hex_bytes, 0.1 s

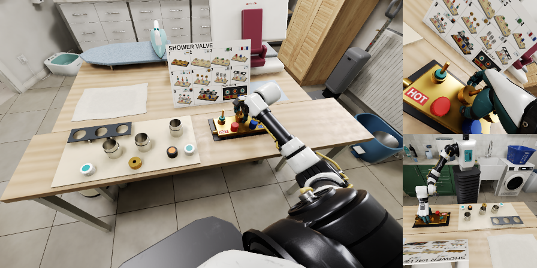R 195 573 577, 1 100 -1, -26 1 96, 55, tips 15 12 124, 24 82 125, 7 82 126, -10 40 66, -21 39 59. Base. Camera 630, 1 78 63, 100 -2 0

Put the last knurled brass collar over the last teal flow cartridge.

8028007C07F77FE7586CC800800800800800800800800800800800800800800800800800800
